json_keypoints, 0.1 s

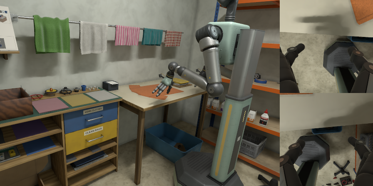R 359 -263 865, 30 -1 -95, -1 -100 0, 92, tips 0 -56 145, 23 103 129, 0 54 147, -23 99 132. L 355 262 862, 29 1 -96, 0 -100 -1, 92, tips 0 56 145, 23 -100 131, 0 -54 147, -23 -100 131. Base. Camera -583 1369 1286, 71 -64 -29, -66 -75 6
{"right": {"points": [323.5, -262.3, 980.0, 359.5, -206.9, 865.2, 358.8, -319.1, 865.6], "thumb": [0.0, -56.0, 145.2], "index": [23.0, 102.7, 129.0], "middle": [0.0, 53.9, 147.0], "ring": [-23.0, 99.4, 132.0]}, "left": {"points": [320.0, 261.2, 976.8, 354.9, 206.0, 861.6, 355.3, 318.1, 862.5], "thumb": [0.0, 55.7, 145.2], "index": [23.0, -100.2, 131.3], "middle": [0.0, -54.1, 146.9], "ring": [-23.0, -100.2, 131.3]}, "base": [0.0, 0.0, 0.000]}

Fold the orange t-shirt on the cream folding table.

{"right": {"points": [331.0, -259.2, 979.6, 367.0, -205.0, 864.7, 366.3, -315.0, 865.2], "thumb": [0.0, -54.0, 145.2], "index": [23.0, 102.2, 128.6], "middle": [0.0, 53.4, 146.6], "ring": [-23.0, 103.3, 128.1]}, "left": {"points": [324.5, 255.4, 976.4, 359.3, 201.3, 861.2, 359.7, 310.9, 862.0], "thumb": [0.0, 53.7, 145.2], "index": [23.0, -102.6, 129.0], "middle": [0.0, -52.1, 146.9], "ring": [-23.0, -102.7, 129.0]}, "base": [0.0, -0.1, 0.000]}
